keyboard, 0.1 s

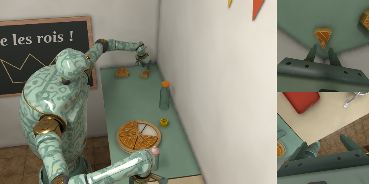R 19 1042 680, 0 100 0, -15 0 -99, 110. L 64 1220 1876, 22 93 28, -76 -2 65, 39. Base. Camera 1293, 0 61 79, 100 -1 0

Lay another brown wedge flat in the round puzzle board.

L> f3
